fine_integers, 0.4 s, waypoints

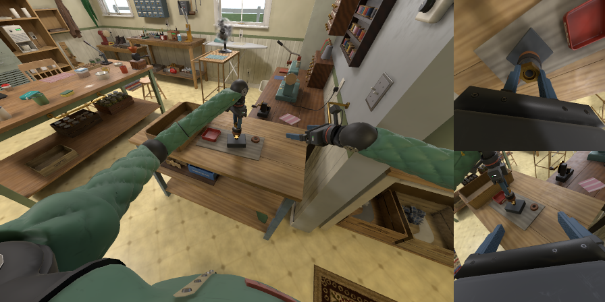R 688 -231 1089, 72 49 -50, 56 -83 0, 110. L 888 47 962, 0 0 -100, 81 59 0, 35. Base. Camera 144 6 1487, 70 10 -71, 13 -99 0
68821,-23070,108868,-23810,-7330,-13737,11000,88758,4671,96181,14263,27985,56,3523,0,0,0

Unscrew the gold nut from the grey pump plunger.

68841,-23091,108849,-23812,-7329,-13732,11000,88751,4657,96134,14808,27721,67,5187,7,1,-2
